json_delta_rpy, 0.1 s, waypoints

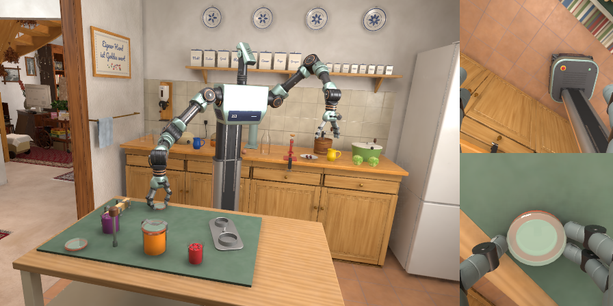R 439 -586 31, 0 0 -100, 37 -93 0, 52, tips 0 -36 146, 12 34 147, -12 33 147. L 460 374 345, 0 0 -100, 0 -100 0, 126, tips 0 75 145, 12 -74 147, -12 -74 147. Base. Camera 1707 -803 604, -89 40 -24, 40 92 5

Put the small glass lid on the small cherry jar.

{"right": {"position": {"x": 0.0, "y": 0.0, "z": 2.0}, "rotation": {"roll": 0.2, "pitch": 0.0, "yaw": -0.3}, "grip": 0.29, "thumb": {"thumb_x": 0.0, "thumb_y": 12.1, "thumb_z": -2.9}, "index": {"index_x": 0.0, "index_y": -8.5, "index_z": -1.8}, "middle": {"middle_x": 0.0, "middle_y": -9.0, "middle_z": -1.3}}, "left": {"position": {"x": -0.1, "y": 0.3, "z": 0.2}, "rotation": {"roll": 0.0, "pitch": -0.1, "yaw": 0.0}}, "base": {"forward": -0.4, "left": 0.3, "turn_left": 0.0}}
